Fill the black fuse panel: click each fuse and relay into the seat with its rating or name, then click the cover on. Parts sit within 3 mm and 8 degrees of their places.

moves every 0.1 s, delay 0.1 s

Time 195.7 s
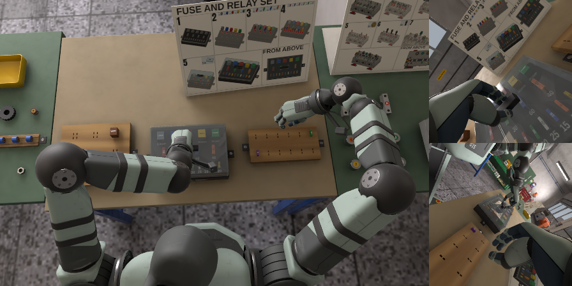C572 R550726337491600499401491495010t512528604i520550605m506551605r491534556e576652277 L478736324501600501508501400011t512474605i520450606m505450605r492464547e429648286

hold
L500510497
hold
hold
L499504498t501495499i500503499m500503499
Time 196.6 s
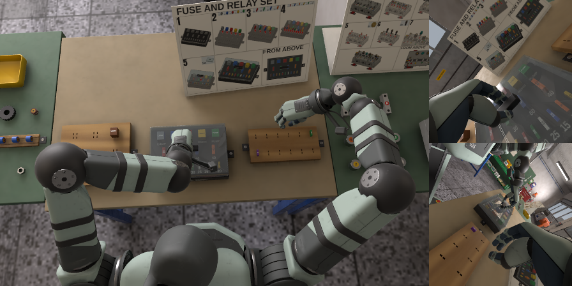C572 R550726338491600499401491495010t512528604i520550605m506551605r491534556e576652277 L478736324501600500508500400014t512476605i520449606m505449606r492464547e429648286

L499483499i500499500
L496472499t500504499i500496499m500496499
L491465498t500508500i500491500m500492500r500501503
L478462498t500511500i500488500m500489500r500501504e470489482
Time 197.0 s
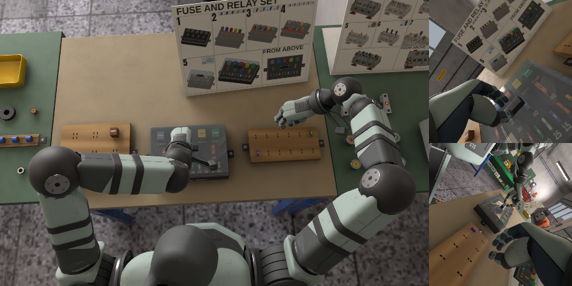C572 R550726337491600499401491495010t512528604i520550605m506551605r491534556e576652277 L477730324501600500508500400015t512475605i519448606m505448605r492464547e427645282

L465465498t500510500i500489500m500490500r500501505e459493481
L453474499t500505500r500501505e452499481
L448484499r500501504e450505481
L447491498e451510481
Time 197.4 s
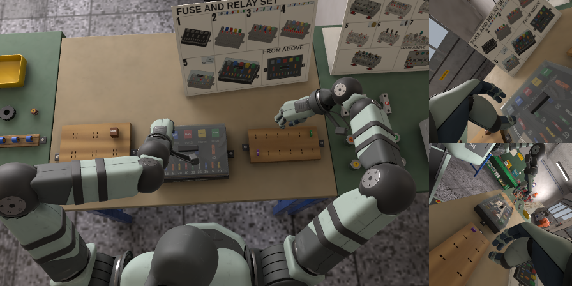C572 R550726337491600499401491495010t512528604i520550605m506551605r491534556e576652277 L464715323501600500508500400038t512486604i519435606m505436605r492466552e410641274

L451494498t501500500e456512482
L460495498r500500501e464512485
L470496498e474511488
L483498498
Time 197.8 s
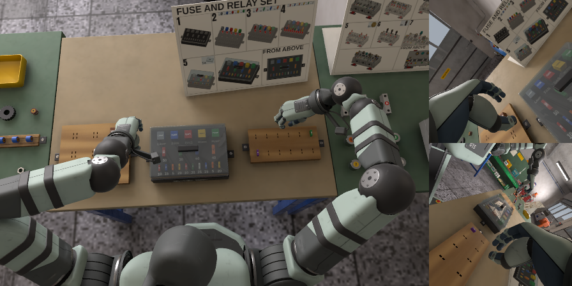C572 R550726337491600499401491495010t512528604i520550605m506551605r491534556e576652277 L444712323501600500507500400039t513487604i519434605m505435605r492467555e391646266

hold
hold
L500500499
L499500499501500500500
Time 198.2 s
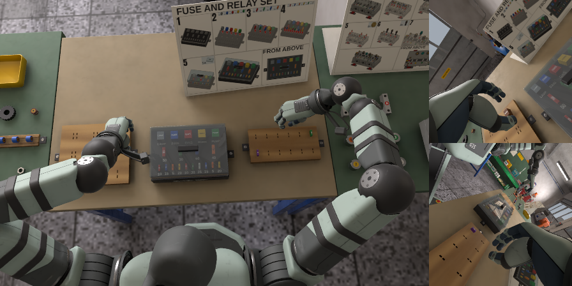C572 R550726337491600499401491495010t512528604i520550605m506551605r491534556e576652277 L440712322501600500507500400039t513487604i519434605m505435605r492467555e388647263

L499500499
hold
hold
hold
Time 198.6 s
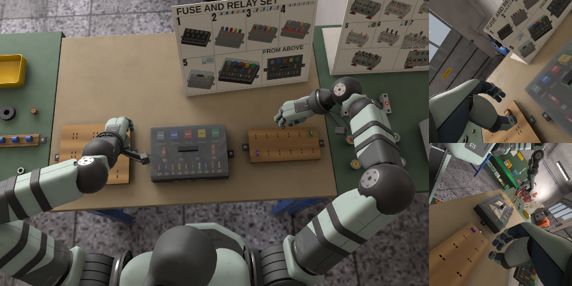C572 R550726337491600499401491495010t512528604i520550605m506551605r491534556e576652277 L440712322501600501507500400039t513487604i519434605m505435605r492467555e388648263

hold
hold
hold
hold
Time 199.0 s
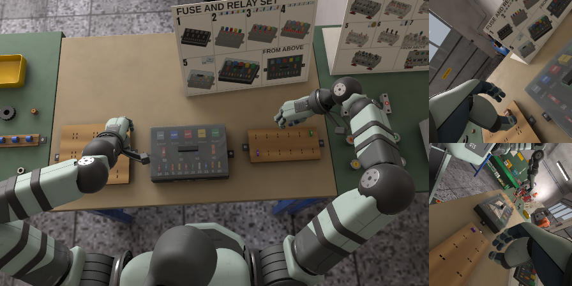C572 R550726337491600499401491495010t512528604i520550605m506551605r491534556e576652277 L440712323501600500507500400039t513487604i519434605m505435605r492467555e388648263

hold
hold
hold
hold
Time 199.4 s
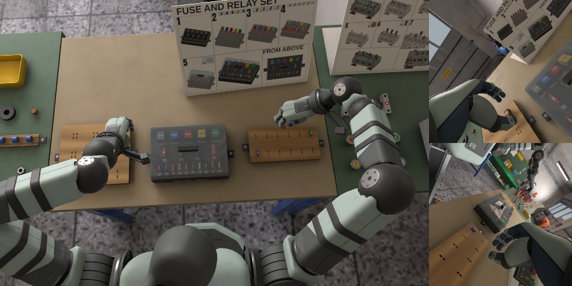C572 R550726337491600499401491495010t512528604i520550605m506551605r491534556e576652277 L440712323501600500507500400039t513487604i519434605m505435605r492467555e388648263

done
